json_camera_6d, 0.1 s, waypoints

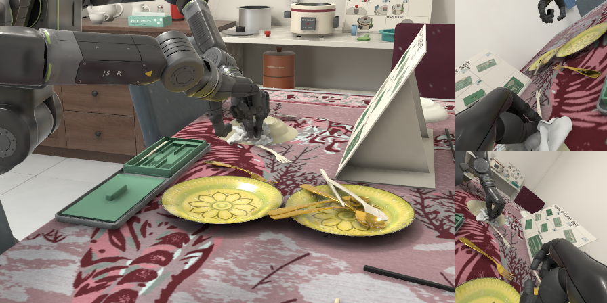R 16 -42 1092, 23 80 55, 59 -56 57, 9, tips 18 30 106, 18 64 108, 7 44 74, -10 41 66, -22 39 60. L 60 -47 1442, 22 97 -4, -49 15 86, 0, tips 16 -46 124, 26 -52 126, 5 -41 122, -10 -43 56, -22 -42 51. Base. Camera 1197, -1 -95 -32
{"right": {"position": [0.016, -0.042, 1.092], "rotation": [-0.772, -0.197, 0.605, 0.594, -0.563, 0.575], "gripper": 0.009, "thumb": [0.018, 0.030, 0.106], "index": [0.018, 0.064, 0.108], "middle": [0.007, 0.044, 0.074], "ring": [-0.010, 0.041, 0.066], "little": [-0.022, 0.039, 0.060]}, "left": {"position": [0.060, -0.047, 1.442], "rotation": [-0.843, 0.171, -0.509, -0.490, 0.146, 0.860], "gripper": 0.000, "thumb": [0.016, -0.046, 0.124], "index": [0.026, -0.052, 0.126], "middle": [0.005, -0.041, 0.122], "ring": [-0.010, -0.043, 0.056], "little": [-0.022, -0.042, 0.051]}, "base": [0.000, 0.000, 0.000]}

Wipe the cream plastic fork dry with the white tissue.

{"right": {"position": [0.016, -0.042, 1.092], "rotation": [-0.766, -0.201, 0.610, 0.602, -0.557, 0.572], "gripper": 0.008, "thumb": [0.018, 0.030, 0.105], "index": [0.018, 0.064, 0.108], "middle": [0.007, 0.044, 0.073], "ring": [-0.010, 0.041, 0.066], "little": [-0.021, 0.039, 0.060]}, "left": {"position": [0.070, -0.032, 1.432], "rotation": [-0.843, 0.173, -0.510, -0.490, 0.147, 0.859], "gripper": 0.000, "thumb": [0.017, -0.061, 0.118], "index": [0.021, -0.040, 0.122], "middle": [0.005, -0.039, 0.120], "ring": [-0.010, -0.043, 0.056], "little": [-0.022, -0.042, 0.052]}, "base": [0.000, 0.000, 0.000]}
